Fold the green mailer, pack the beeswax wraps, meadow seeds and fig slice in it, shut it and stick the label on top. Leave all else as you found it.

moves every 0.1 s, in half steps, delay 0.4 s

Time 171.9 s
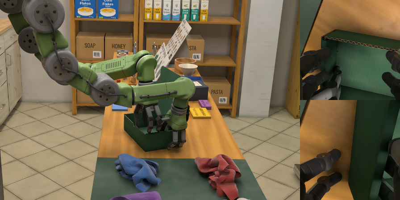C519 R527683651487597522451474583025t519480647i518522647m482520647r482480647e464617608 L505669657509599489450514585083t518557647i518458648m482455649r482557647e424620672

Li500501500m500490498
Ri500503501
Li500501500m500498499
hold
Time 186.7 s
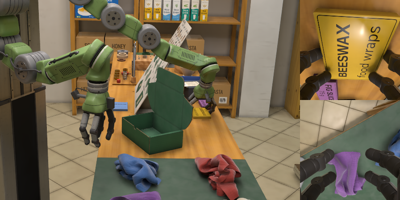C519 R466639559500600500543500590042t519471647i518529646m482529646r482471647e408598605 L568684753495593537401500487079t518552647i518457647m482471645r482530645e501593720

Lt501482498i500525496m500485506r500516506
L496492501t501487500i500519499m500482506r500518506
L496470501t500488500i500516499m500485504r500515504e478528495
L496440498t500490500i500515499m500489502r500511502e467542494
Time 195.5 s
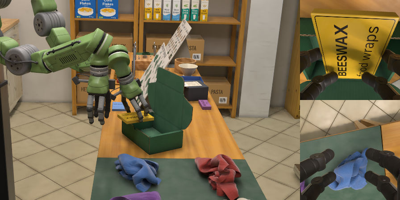C519 R463639602500600500515500599042t519471647i518529646m482529646r482471647e394599630 L495658663532593519449500586079t519550647i518455647m482477645r482523645e420612705

Lt500490500i502516499m500491502r500509502
Lt500491500i502515499m500493501r500507501
Lt500488500i502519498m500499500r500501500
L516502510t500483499i502525496m500507498r500493498
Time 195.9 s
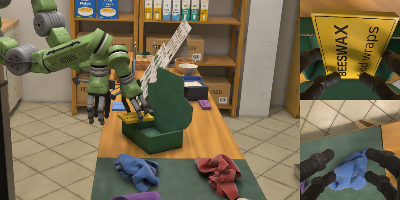C519 R463639602500600500515500599042t519471647i518529646m482529646r482471647e394599630 L495658664532593519450500586079t519550647i518455647m482477645r482523645e420612705

L543508522t500479499i502530495m500513497r500487497
L561512530500502500500t500479498i502531494m500512497r500488497
L566514534t500481499i502529495m500505499r500495499
L557526529t500484499i502525496m500497501r500503501
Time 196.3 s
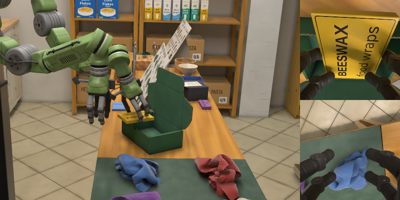C519 R463639602500600500515500599042t519471647i518529646m482529646r482471647e394599630 L495658664532593519450500586079t518550647i518455647m482471646r482530646e420612705

L540542521t500487500i502521498m500492503r500509503
L519560513t500489500i502518498m500490502r500510502
L504568505t500490500i502516499m500491502r500509502
L496566501t500491500i501515499m500493501r500506501
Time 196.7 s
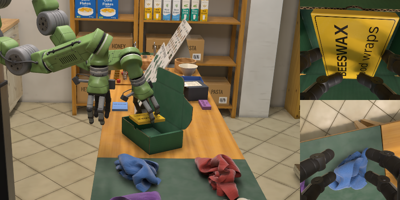C519 R463639602500600500515500599042t519471647i518529646m482529646r482471647e394599630 L508661669532593519450499587078t518549647i518455647m482482643r482518643e426609705

L494558499499502498500t500488500i502519498m500499500r500500499
L496546501t500483499i502525496m500507498r500493498
L497534503t500480499i502529495m500513497r500488497
L498518501i502530495r500490498
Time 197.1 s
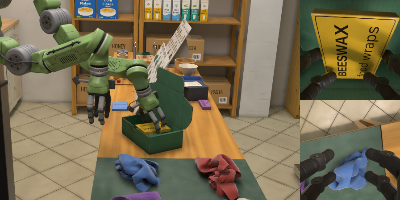C519 R463639602500600500515500599042t519471647i518529646m482529646r482471647e394599630 L512674671532593519450499587079t518550647i518455647m482471646r482529646e430608705

Lt500481499i502528496m500505499r500495500
Lt500484499i502524497m500497501r500503501
Lt500487500i502520498m500492502r500508502
L497498503t500490500i502517499m500491502r500509502
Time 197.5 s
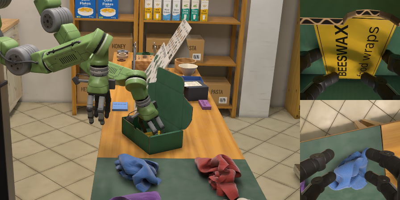C519 R463639602500600500515500599042t519471647i518529646m482529646r482471647e394599630 L512683671532593519451499587079t518550647i518455647m482479644r482522644e431608704

Lt500495500i501508499m500498500r500502500
Lt500499500i500501500m500506499r500494499
Lt500501500i500499500m500506499r500494499
Lt500501500i500499500m500503499r500498499
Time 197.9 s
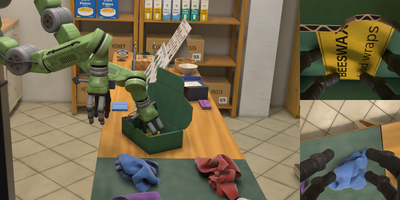C519 R463639602500600500515500599042t519471647i518529646m482529646r482471647e394599630 L512684671532593518451500587079t518550647i518455647m482476645r482524645e431608704

Lt500502500i500499500m500499499
Lt500503500i500498500m500497500r500503500
Lt500508500i500491500m500484502r500516502
Lt500511500i500487500m500473503r500527503
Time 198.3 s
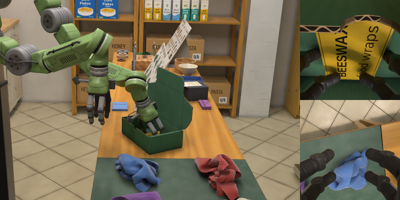C519 R463639602500600500515500599042t519471647i518529646m482529646r482471647e394599630 L512684671532593518451500587084t518552646i518453647m482479644r482522644e431608704

Lt500506500i500491500m500471502r500528502
Lt500501500i500498499r500519500
Lt500497500i500502499
Lt500496500i500503500m500496500
Lt500495500m500498500r500502500
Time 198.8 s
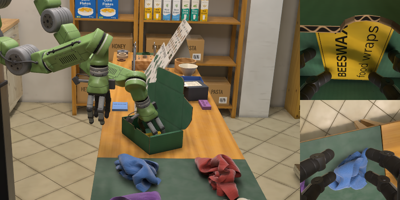C519 R463639602500600500515500599042t519471647i518529646m482529646r482471647e394599630 L512684671532593518451500587103t518562647i518443647m482460647r482541647e431608704

Lt500496500
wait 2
L496472501
L494428499
L484400493
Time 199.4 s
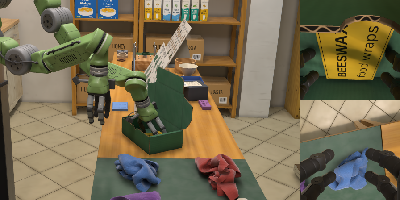C519 R463639602500600500515500599042t519471647i518529646m482529646r482471647e394599630 L512684671532593518451500587096t518556647i518444647m482445647r482555647e431608704

L467398485
L444414476
L425434471501496502500
L426460501498486504500
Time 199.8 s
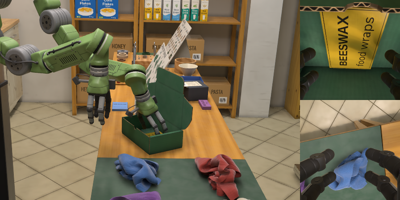C519 R463639602500600500515500599042t519471647i518529646m482529646r482471647e394599630 L510672670533593518451500587095t518556647i518444647m482445647r482555647e428609706

L445482553495472507500
L459498592493464511500
L467504609492460512500
L470506612490460510500
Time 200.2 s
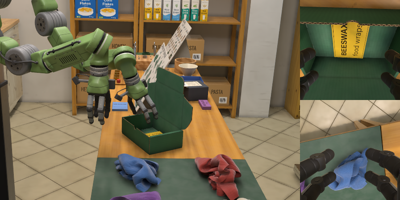C519 R462639602500600500515500599042t519471647i518529646m482529646r482471647e394599630 L499658666532593518450501586095t518555647i518444647m482445647r482555647e422611705

L470504609490460510500
L469504608492462509500
L470504609491462508500
L470506609491460508500
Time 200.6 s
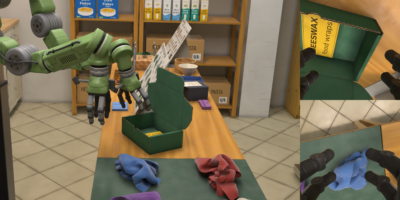C519 R463639602500600500515500599042t519471647i518529646m482529646r482471647e394599630 L491658684522596519430502571095t518556647i518444647m482445647r482555647e417616714

L470506609491460508500
L470506609489462506500
L469506611489462506500
L467506609488462504500
